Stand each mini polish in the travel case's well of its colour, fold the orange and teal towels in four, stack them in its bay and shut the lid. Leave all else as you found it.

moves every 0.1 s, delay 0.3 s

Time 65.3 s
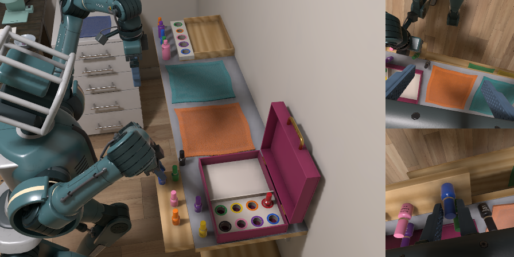C545 R477768467537593506483500599023e467672404 L458692504500600500484500599110e409662556

hold
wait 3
R500494500
R500487500
R500479500e492490491
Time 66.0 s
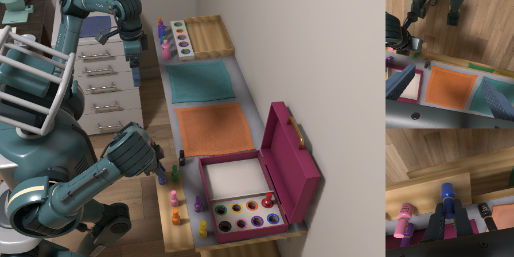C545 R477768467537593506483500599016e467672404 L458692504500600500484500599110e409662556

R500472500e490488488
R502464499e489488483
R506462497
R518472491
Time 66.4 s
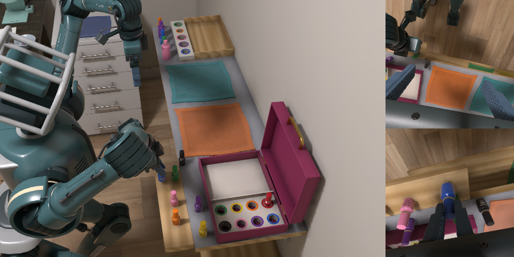C545 R477763467537593506483500599016e465669402 L458692504500600500484500599110e409661556

R531486486
R539495483
R540498482
R540500481e505510482
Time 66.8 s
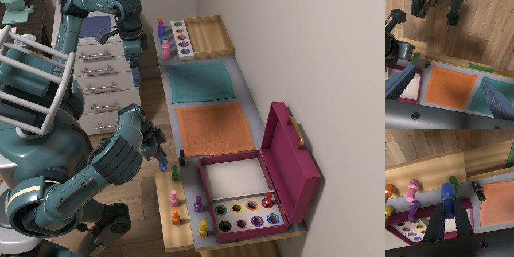C545 R480748465537593507483500599016e462666393 L458692504501600500484500599110e409661556

R540500481
R540500482
R540500482
R540500482
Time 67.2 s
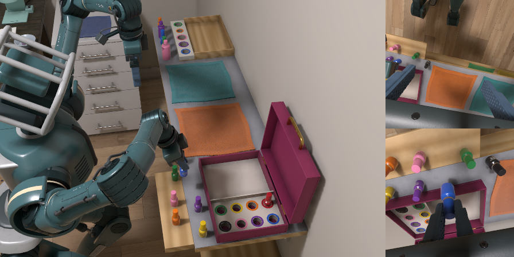C545 R498747457536593506483500599016e465671383 L458692504500600500484500599110e409661556

R539499482
R539499482e505510494
R540500482500500499500e505509497
R540500482
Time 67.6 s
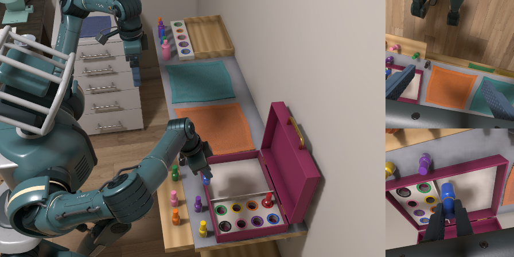C545 R515747449536593506483500599016e469677378 L458692504501600500484500599110e409661556

R540499482
R540499482
R539500482
R539500482
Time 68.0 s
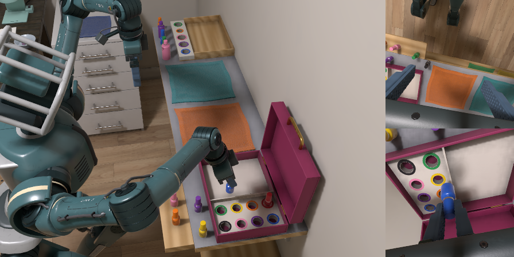C545 R533748441537593506483500599016e471682376 L458692504501600500484500599110e409661556

R539501482
R537507483
R531515486
R518523492
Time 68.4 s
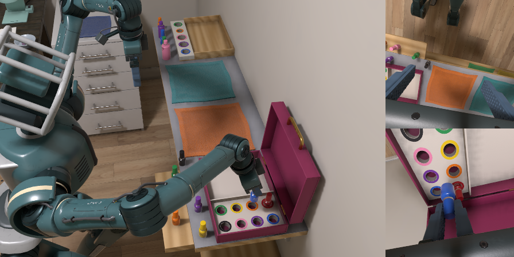C545 R550747433536593506483500599016e476689378 L458692504501600500484500599110e409661556

R507527498
R501523500
R500515500e501503500
R500507500
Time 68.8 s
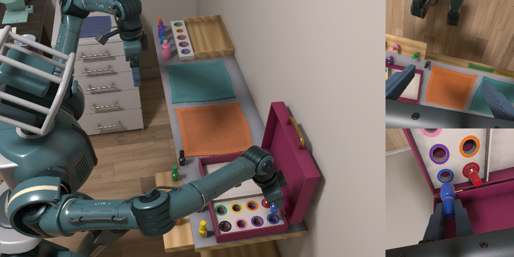C545 R563754427536593507483500599016e480697382 L458692504500600500484500599110e409661556

hold
hold
R499500500
hold
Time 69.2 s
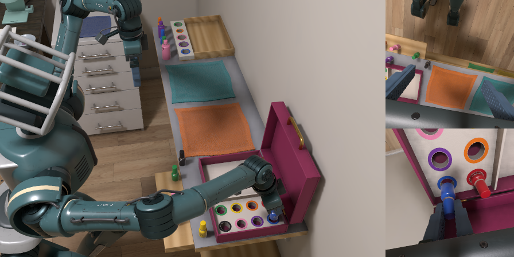C545 R564761427537593506483500599016e481699382 L458692504500600500484500599110e409661556

hold
R500501500
R500502500
R500503500
R500504499
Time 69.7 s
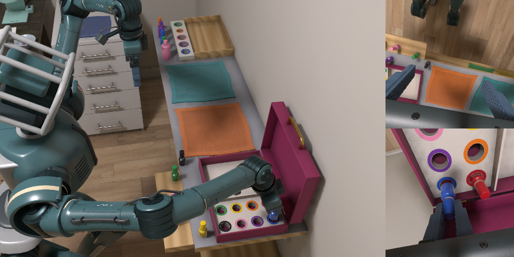C545 R563761427537593506483500599016e481699382 L458692504500600500484500599110e409661556

R500506500
R500507500
R500507500
R500507500
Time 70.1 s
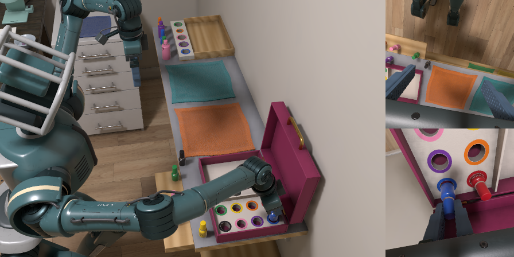C545 R563762427537593506483500599016e481700382 L458692504500600500484500599110e409661556

R500506500
R500504500
R500503500
R500503500
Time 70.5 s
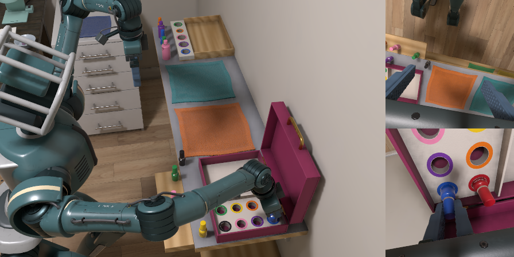C545 R563765427537593506483500599016e481701382 L458692504500600500484500599110e409661556

hold
hold
hold
R500500500500500500518
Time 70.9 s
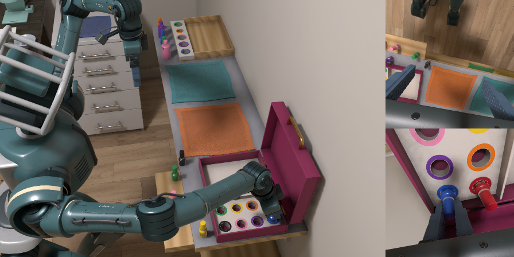C545 R563767427537593506483500599016e482702382 L458692504500600500484500599110e409661556

hold
hold
hold
hold
hold
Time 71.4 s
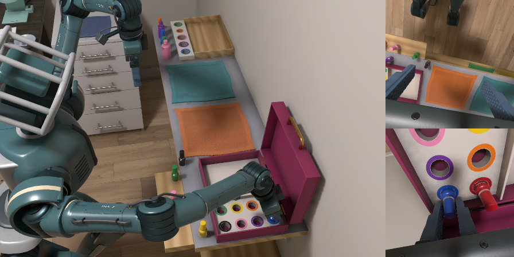C545 R563767427537593506483500599027e482702382 L458692504500600500484500599110e409661556

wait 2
R500494500
R500487500
R500477500
R497471500
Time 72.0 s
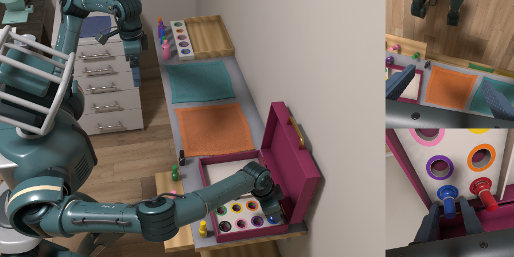C545 R563767427537593506483500599034e482702382 L458692504500600500484500599110e409661556

R486471500
R473476500
R462486500e483477476
R456496500e482480475
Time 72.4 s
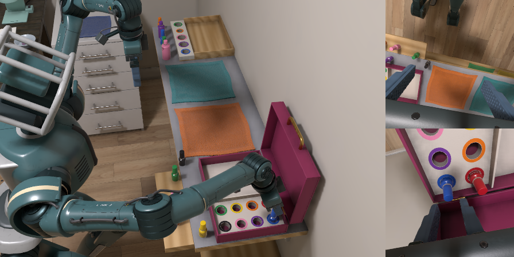C545 R562757427537593506483500599034e481698381 L458692504500600500484500599110e409661556

R454500500e482484476
R454501500
R454501501
R453501501500500501503e487500478
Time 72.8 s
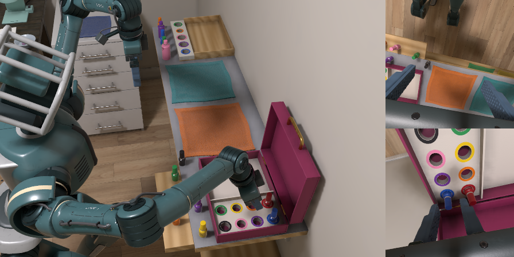C545 R545752427537593506483500599034e474689372 L458692504500600500484500599110e409661556

R454501500
R455501500
R454500501
R454501501
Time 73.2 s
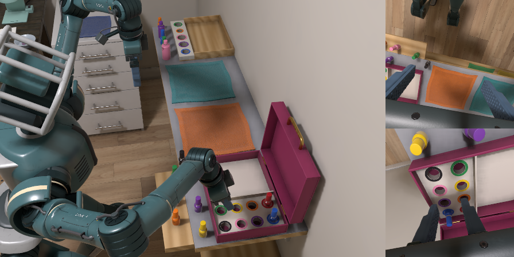C545 R527752427537593506483500599037e467686362 L458692504500600500484500599110e409661556

R454501500e487494490
R455503500e488493493
R462513501
R472524501
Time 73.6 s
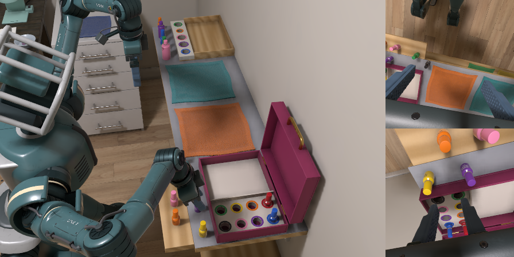C545 R505752427537593506483500599037e461685355 L458692504500600500484500599110e409661556

R484531500
R495531500
R500525500
R500517500
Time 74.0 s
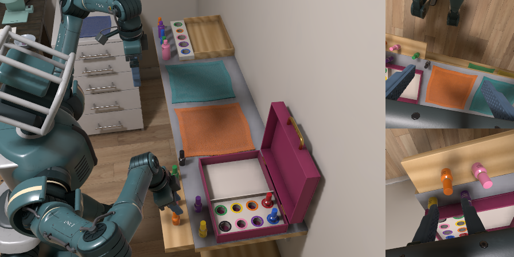C545 R490759428537593506483500599037e458684353 L458692504500600500484500599110e409661556

R500508500
hold
hold
hold
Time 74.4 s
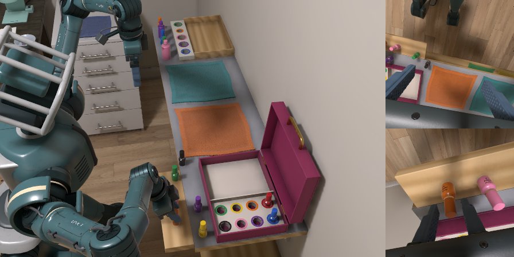C545 R489768427537593506483500599037e463688355 L458692504500600500484500599110e409661556

R500500500500500500493
hold
R500500500500500500493
R500500500500500500493
R500500500500500500493
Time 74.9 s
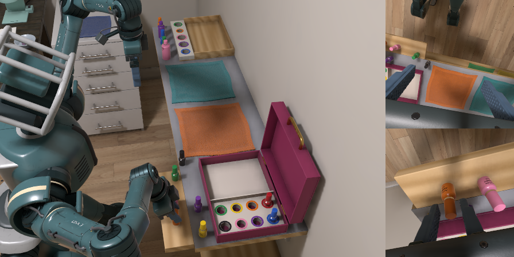C545 R489768427537593506483500599030e463688355 L458692504500600500484500599110e409661556

R500500500500500500493
R500500500500500500493
hold
R500500500500500500494
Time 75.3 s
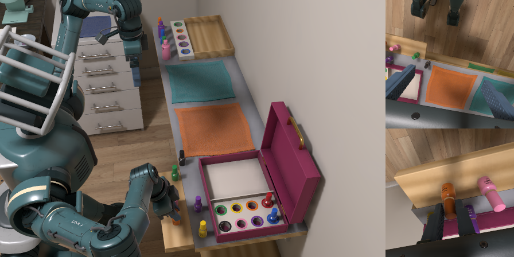C545 R489768427537593506483500599017e463688355 L458692504500600500484500599110e409661556

R500500500500500500494
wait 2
R500495500
R500488500
R500480500
R500473500
R501466500
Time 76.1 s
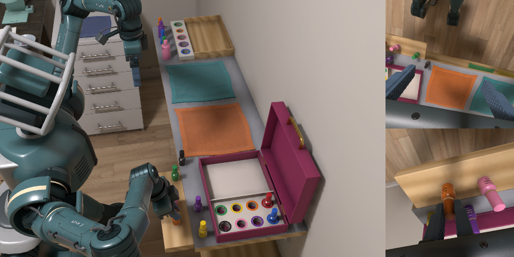C545 R489768427537593506483500599016e463688355 L458692504500600500484500599110e409661556

R504464501
R517472503
R530482505
R537492507
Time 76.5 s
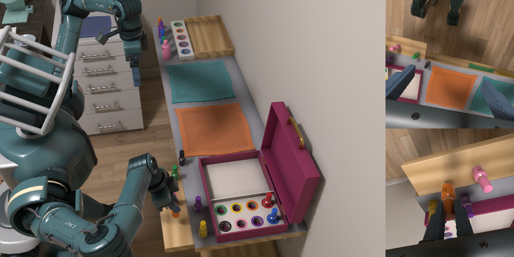C545 R489756428537593507483500599016e458684352 L458692504500600500484500599110e409661556

R540497508e513499516
R541500508e513500517
R541500508e514503517
R541500508e515505517
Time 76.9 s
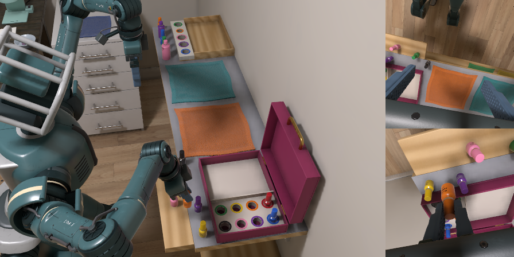C545 R500747430536593506483500599016e460683355 L458692504500600500484500599110e409661556

R540500508e515505518
R540500508e514505520
R540500508
R540500508
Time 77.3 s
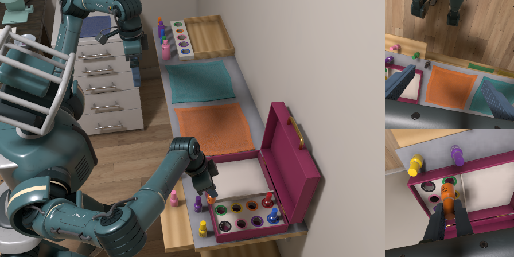C545 R519747433536593506483500599016e466684363 L458692504501600500484500599110e409661556

R540501507
R536508507
R529517506
R517524503
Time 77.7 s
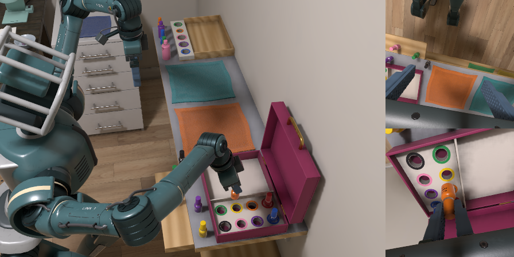C545 R534748436536593506483500599016e473687372 L458692504501600500484500599110e409662556

R506527501
R501522500
R500514500
R499507500
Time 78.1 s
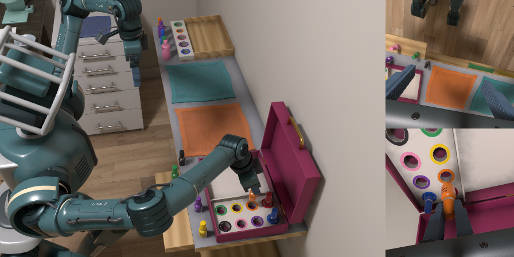C545 R549754439536593506483500599016e478694380 L458692504500600500484500599110e409662556

hold
hold
hold
hold
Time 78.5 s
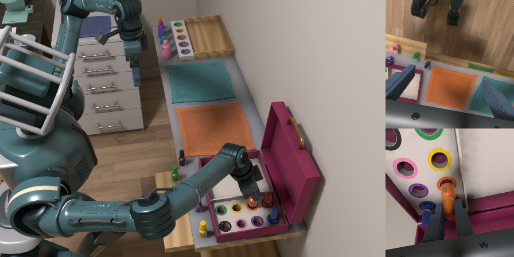C545 R549761439537593506483500599016e479697380 L458692504500600500484500599110e409662556

R500500499
R500502499e499497500
R500504500
R500504501
R500506500
R500506500
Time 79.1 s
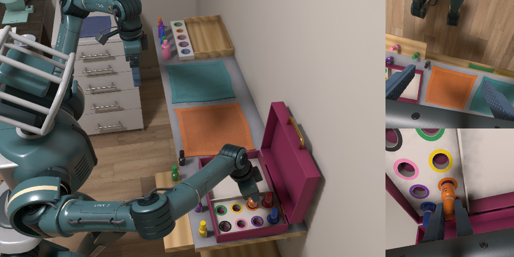C545 R549762438537593506483500599016e479696380 L458692504500600500484500599110e409661556

R500507500
R500507500
R500506500
R500504500
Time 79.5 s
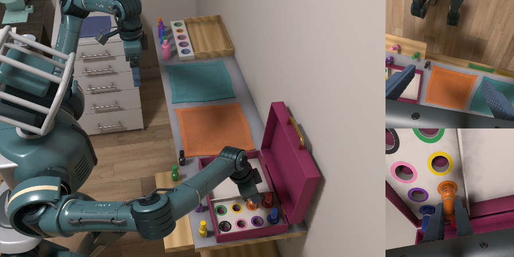C545 R549764439537593506483500599016e480697380 L458692504500600500484500599110e409661556

R500503500
R500503500
hold
hold
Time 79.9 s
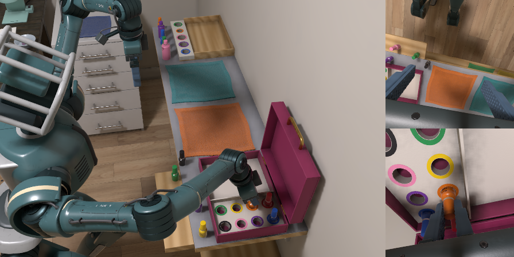C545 R549767439537593506483500599016e480698380 L458692504500600500484500599110e409661556

hold
R500500500500500500518
hold
hold
hold
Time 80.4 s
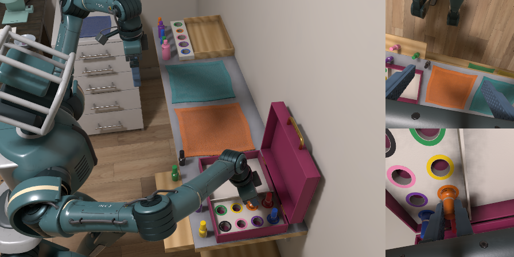C545 R549767439537593506483500599016e480698380 L458692504500600500484500599110e409661556

hold
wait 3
R500494500
R499487500
R499478500
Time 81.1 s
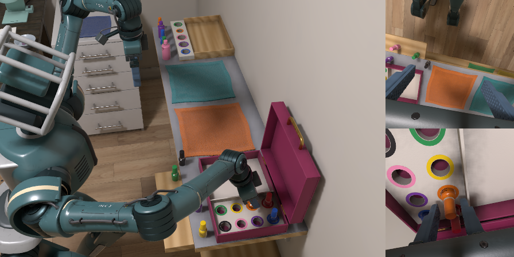C545 R549767439537593506483500599034e480698380 L458692504500600500484500599110e409661556

R498472500
R487471500
R474476500
R463486500e486482484
